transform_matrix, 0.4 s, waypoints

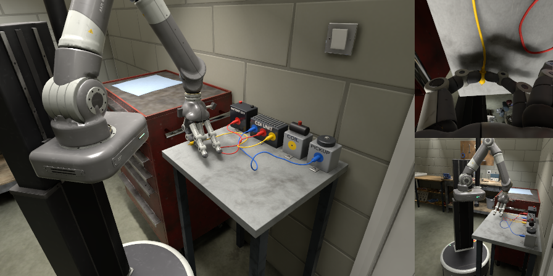R 266 298 875, -1 -11 -99, 72 -69 6, 5, tips 0 -17 157, 30 124 158, 0 11 159, -30 125 157. Base. Camera 535 -512 1356, -23 85 -47, 97 23 -5
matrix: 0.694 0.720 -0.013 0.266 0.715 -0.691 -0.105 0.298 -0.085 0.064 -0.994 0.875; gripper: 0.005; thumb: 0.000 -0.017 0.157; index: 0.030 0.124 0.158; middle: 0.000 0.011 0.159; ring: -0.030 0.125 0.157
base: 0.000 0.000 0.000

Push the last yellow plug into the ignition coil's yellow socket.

matrix: 0.416 0.908 0.057 0.281 0.906 -0.407 -0.119 0.295 -0.085 0.101 -0.991 0.883; gripper: 0.000; thumb: 0.000 0.000 0.146; index: 0.030 0.127 0.155; middle: 0.000 -0.016 0.140; ring: -0.030 0.126 0.156
base: 0.000 0.000 0.001
